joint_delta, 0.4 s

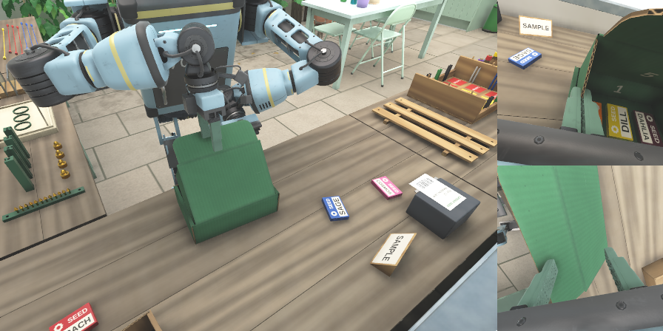R joints 113 21 -80 97 84 -98 -19, 502 -55 239, 15 1 -99, 99 7 15, 65. L joints 101 19 -116 126 4 -107 118, 466 73 120, 92 6 -39, 7 -100 1, 2. Torso joints 444. Base. Camera 1037 -188 634, -69 29 -66, 39 92 0

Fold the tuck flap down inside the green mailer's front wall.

R465510482530469523518501 L500501505500507501499498 B500500500
